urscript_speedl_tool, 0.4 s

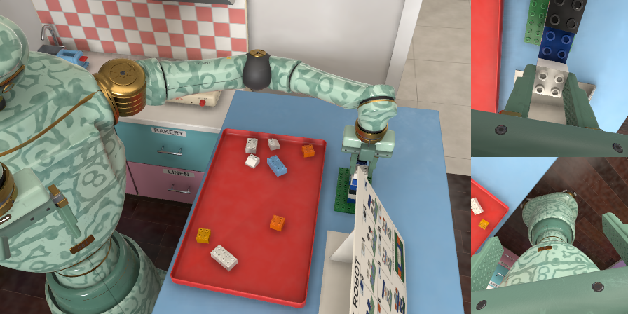R -304 491 296, 0 100 0, -75 0 -67, 110. L 262 798 693, 0 100 0, 97 0 -24, 30. Base. Camera 964, -4 73 69, 100 6 0

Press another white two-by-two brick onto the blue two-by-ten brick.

speedl(in_tool([0.000, 0.000, 0.000, 0.00, 0.00, 0.00]), a=5) # right
rq_move(0) # right
speedl(in_tool([0.001, -0.003, 0.005, 0.00, 0.00, 0.00]), a=5) # left
rq_move(255) # left
set_base([0.000, 0.000, 0.000])
